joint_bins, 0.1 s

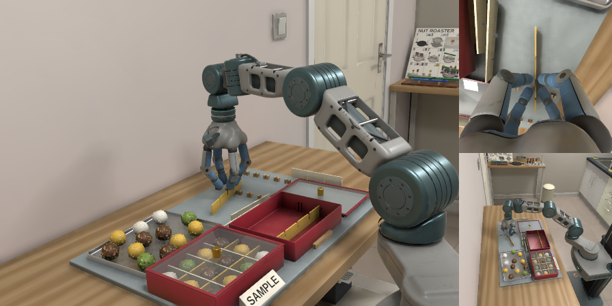R joints 51 -38 49 49 0 82 16, 661 -245 63, 0 0 -100, 88 -48 0, 21, tips 0 -20 158, 20 0 158, 0 20 157, -20 0 157. Torso joints 523. Base. Camera -88 697 520, 59 -75 -30, -80 -60 -5

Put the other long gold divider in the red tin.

129 126 129 130 128 125 128 33 128 128 128 128 128 128 128 128 128 128 128 128 128 128 128 128
